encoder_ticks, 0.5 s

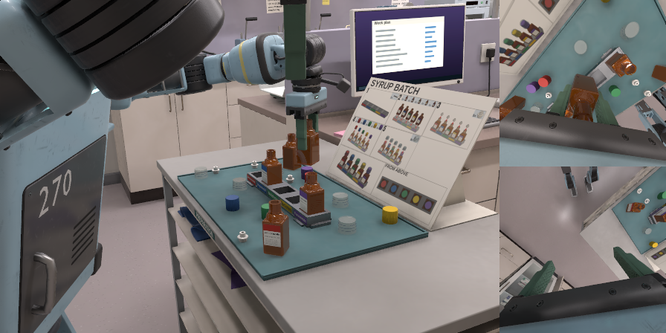R joints 126 18 -73 84 -69 115 -106, 426 -75 400, 0 0 -100, 0 100 0, 110. L joints 90 69 -67 97 -94 100 -4, 452 448 161, 1 0 -100, -50 -87 0, 42. Torso joints 493. Base. Camera 425 -631 457, -10 95 -31, 100 9 -5
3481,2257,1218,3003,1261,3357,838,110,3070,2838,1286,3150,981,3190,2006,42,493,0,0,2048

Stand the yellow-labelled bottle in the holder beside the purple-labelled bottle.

3481,2257,1218,3004,1261,3357,838,110,2996,2852,1290,3262,965,3139,2700,33,494,0,0,2048
